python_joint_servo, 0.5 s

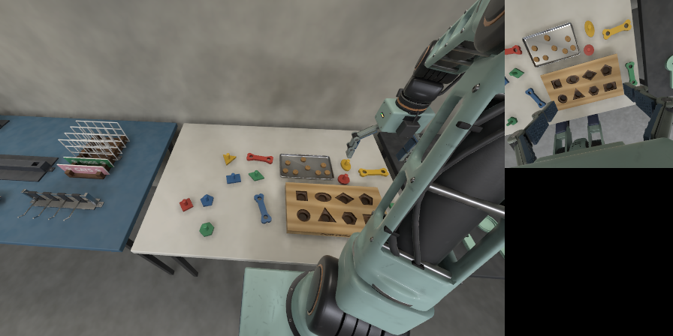R joints 18 16 -9 108 3 56 -29, 427 -196 284, 0 0 -100, 0 -100 0, 138. Torso joints 361. Base. Camera -5 140 750, 61 4 -79, 7 -100 0
arm.servo_j([0.321, 0.286, -0.162, 1.883, 0.055, 0.976, -0.507])
arm.gripper.move(0.138)
torso.move(0.361)
base.move(0.000, 0.000, 0.000)

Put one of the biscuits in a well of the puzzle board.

arm.servo_j([0.270, 0.474, -0.131, 1.753, 0.075, 0.922, -0.432])
arm.gripper.move(0.075)
